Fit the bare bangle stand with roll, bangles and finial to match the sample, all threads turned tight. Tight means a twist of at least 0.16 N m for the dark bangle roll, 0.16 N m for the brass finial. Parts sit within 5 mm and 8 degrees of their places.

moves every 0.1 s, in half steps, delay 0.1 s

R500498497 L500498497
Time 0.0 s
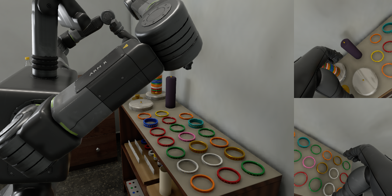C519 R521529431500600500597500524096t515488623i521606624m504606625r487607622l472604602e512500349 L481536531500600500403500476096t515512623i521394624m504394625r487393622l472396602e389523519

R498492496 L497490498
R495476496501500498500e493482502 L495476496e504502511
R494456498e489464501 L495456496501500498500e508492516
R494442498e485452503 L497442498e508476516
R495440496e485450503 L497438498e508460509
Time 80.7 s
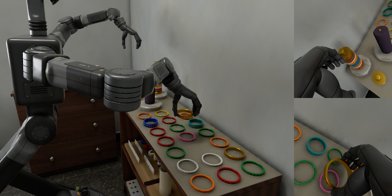C519 R539581463500600500598499520064t515507624i521587625m504585625r488580621l473582609e489532384 L476529590500600500402500518067t515494624i521412625m504412625r487412621l473410608e377497603

R456448597500490500500t501514500
R457446595500488500500t501513500
R457446595500488500500t502515499i499489500m500495499
R457448593499490502500t502518499i499488500
R457448595502490501500t502519498
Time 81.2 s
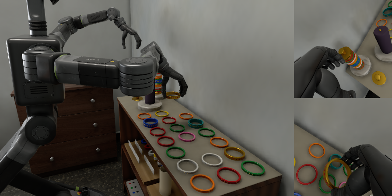C519 R529569487500600500596500529064t515507625i521587625m504585625r488580621l473582609e496527403 L476529590500600500402500518067t515494624i521412625m504412625r487412621l473410608e377497603

R459448594502490501500
R457448593502490501500i500487499m501495499
R457446593500490500500t500517499
R457448595500488500500t500516499i499488499
R456454597501488498500t500514500i499490500
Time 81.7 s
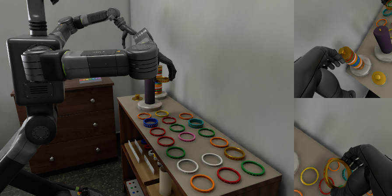C519 R518557511500600500593500537064t515507624i521587625m504585625r488580621l473582609e498520425 L476529590500600500402500518067t515494624i521412625m504412625r487412621l473410608e377497603

R456464597501490498500t501513500i499491500m500496500
R455476600503490499500
R455486599502490501500t501515500i499490500
R461494582500492500500t501517499i500489500
R471496562501494498500i500488500m500495499
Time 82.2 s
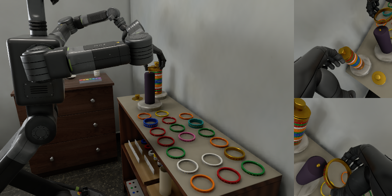C519 R508550536499600500589500546064t515507625i521587625m504585625r488580621l473582609e493515448 L476529591500600500402500518067t515494624i521412625m504412625r487412621l473410608e377497603

R484498532t501519498i500487499
hold
Rt501518499
Rt500517499i499489500
Rt500515500i499490500
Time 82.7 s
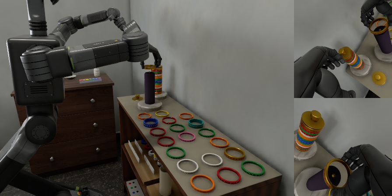C519 R505550542500600500588500547064t515507624i521587625m504585625r488580621l473582609e492515452 L476529590500600500402500518067t515494624i521412625m504412625r487412621l473410608e377497603

R499506497t500514500m501496500
R499524497t501513500
R500540496t501516499i499489500
R500544496t501519498i499487499m500494499
R500538496503500503500t501520498
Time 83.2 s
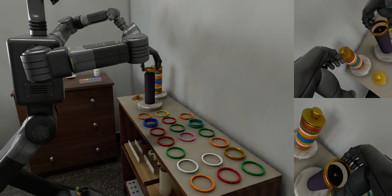C519 R505556542500600500588500547064t515507625i521587625m504585625r488580621l473582609e492518451 L476529591500600500402500518067t515494624i521412625m504412625r487412621l473410608e377497603

R500528496511500506500
R500522494519500511500t501518499i500488500m501495499
R503522492527500514500t501516499i500490500
R503524491532500516500t501515500m501496500
R502526490534500517500t501514500
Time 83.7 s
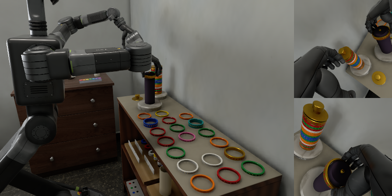C519 R505564542492599514588500547064t515507624i521587625m504585625r488580621l473582609e495527443 L476529590500600500402500518067t515494624i521412625m504412625r487412621l473410608e377497603

R502526490535500519500
R501528492535500519500t501516499i499488500m500495499
R501528492535500519500t502519498m500494499
R501530492534500519500t502520498i499487499
R500544494529500515500
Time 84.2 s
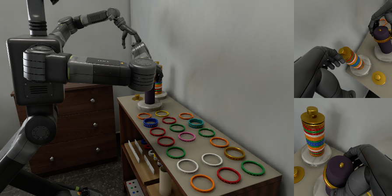C519 R505570542478588542588500547064t515507624i521587625m504585625r488580621l473582609e496541429 L476529590500600500402500518067t515494624i521412625m504412625r487412621l473410608e377497603

R500568496520500509500t501518499
R499592497t500517499i499489500m500496500
R498606499503500503500t500516499i499490500
R498600499t500515499
R498580499
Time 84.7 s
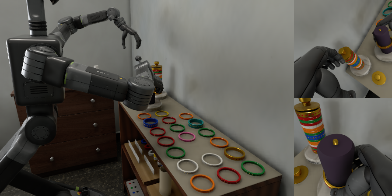C519 R506590542472581552588500547064t515507624i521587625m504585625r488580621l473582609e492556425 L476529590500600500402500518067t515494624i521412625m504412625r487412621l473410608e377497603

R498550499
R496524499
hold
hold
Rt502511500i499492500m501497500
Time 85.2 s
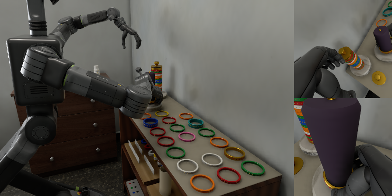C519 R505599542472581552588500547064t514507624i521587625m504585625r488580621l473582609e491559425 L476529590500600500402500518067t515494624i521412625m504412625r487412621l473410608e377497603

Rt501504500i500497500m500499500
Rt500499500i500501500m500501500r500501500
Rt500499500i500501500m500501500r500502500l500502500
Rt500498500i500502500m500502500r500503500l500503500
Rt500498500i500502500m500502500r500503500l500503500
Rt500494500i500505500m500506500r500508500l500506500
Rt501490500i500509500m500511500r500515500l500513497
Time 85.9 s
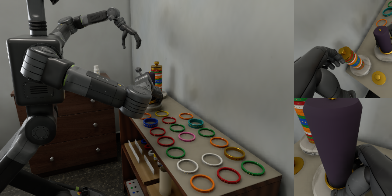C519 R505599542472581552588500547071t514504624i521590625m503589625r488583621l473586609e491559426 L476529591500600500402500518067t515494624i521412625m504412625r487412621l473410608e377497603

Rt501492500i500507500r500515500
R501498496m501505500r500514499l500507497
R503496492499500497500
R512486474493500495500r500501500
R524476451486500491500t500501500r500497501e512476473
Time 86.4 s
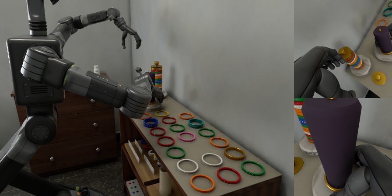C519 R506599541473581551588500547089t515494624i521599625m504599625r488603621l472599605e491558424 L476529591500600500402500518067t515494624i521412625m504412625r487412621l473410608e377497603

R537470428477496487500
R541472417472492483500
R542480415469488480500
R539494418469486480500
R540502421469484480500
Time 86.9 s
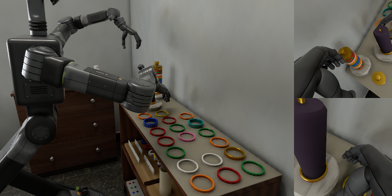C519 R515594522482593532585499552088t515495624i521598625m504599625r488600622l472599605e495547414 L476529590500600500402500518067t515494624i521412625m504412625r487412621l473410608e377497603

R540508419469484480500
R543516411472484479500
R545524408473484480500
R537528418478486485500
R527524439483490489500
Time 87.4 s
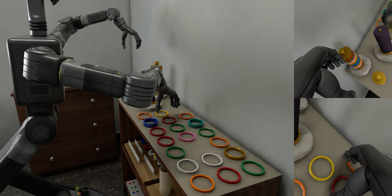C519 R527598501496600506577499563088t515495624i521598625m504599625r488600622l472599605e495541403 L476529590500600500402500518067t515494624i521412625m504412625r487412621l473410608e377498603

R514514467
R505504487
hold
hold
hold
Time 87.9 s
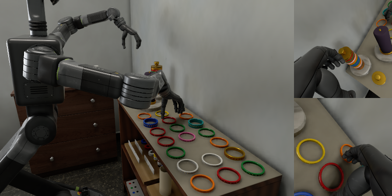C519 R529601495500600501575500566088t515495624i521598625m504599625r488600622l472599605e494541401 L476529591500600500402500518067t515494624i521412625m504412625r487412621l473410608e377498603

R498518499t500506500i500494500m500494500r500495500l500496502
R498538499t500512500i500489500m500488500r500489500l500491504
R498546499t500512500i500489500m500487500r499489500l500490504
R499534497t500503500i500499500m500499500l500494502
R499516497t500509500i500496500m500498500r500495500l500495501
R497510497t500508500r500495500l500496500
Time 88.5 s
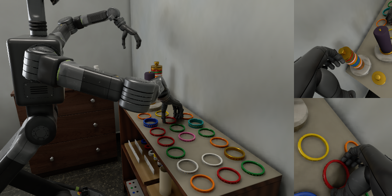C519 R530609495500600501575500566069t515505624i521589626m504589625r487588622l472588609e494545402 L476529590500600500402500518067t515494624i521412625m504412625r487412621l473410608e377498603

Rt500509500i500494500
Rt501509500i500493500m500496500
Rt501511500r500499500
R499498497t501512500i500492500m500496500
R499476497t501514499m500496500r500499500l500499500
R496450500500502500500t501515499i499491500m500495500
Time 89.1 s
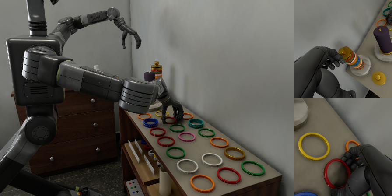C519 R529608495499600500575500566065t515507624i521589625m504587625r487583622l472584609e494545402 L476530591500600500402500518067t515494624i521412625m504412625r487412621l473410608e377498603

R492422510t501516499i499490500
R486408520500504500500
R481404535500506500500t502518499i500488500m500494500
R474406548498510499500
R472408554500510500500t502520498i499487499
